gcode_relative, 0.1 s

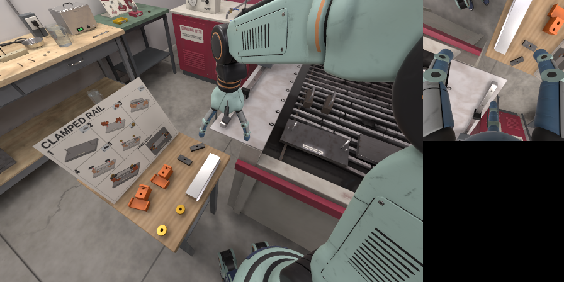R 405 74 1114, 0 0 -100, 74 68 0, 142, tips 0 -82 147, 71 41 147, -71 41 147. Base. Head -12 52. Camera 46 194 1512, 60 -13 -79, -21 -98 0

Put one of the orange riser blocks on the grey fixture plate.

G91 G1 X0.1 Y6.0 Z-2.9 A0.0 B0.0 C1.0 S134.6
M100 (thumb) 0.0 12.0 0.0
M100 (index) -10.0 -6.0 0.0
M100 (middle) 10.0 -6.0 0.0
